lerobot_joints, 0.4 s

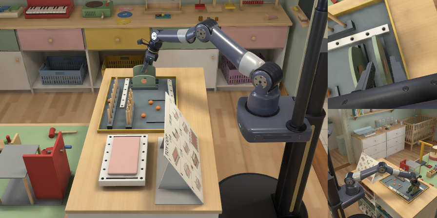R joints 41 73 32 19 56 -48, 649 -435 104, 42 -1 -91, -2 -100 0, 34. Torso joints 589. Base. Camera 512 1504 1196, 1 -81 -58, -100 0 -2
{"j1.pos": 41.2, "j2.pos": 73.5, "j3.pos": 32.1, "j4.pos": 19.2, "j5.pos": 56.3, "j6.pos": -48.2, "grip.pos": 31, "t1.pos": 588.9, "forward.pos": 0.0, "left.pos": 0.0, "turn_left.pos": 0.0}

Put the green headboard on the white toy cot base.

{"j1.pos": 41.2, "j2.pos": 73.6, "j3.pos": 31.9, "j4.pos": 19.2, "j5.pos": 56.4, "j6.pos": -48.1, "grip.pos": 1, "t1.pos": 588.9, "forward.pos": 0.0, "left.pos": 0.0, "turn_left.pos": 0.0}
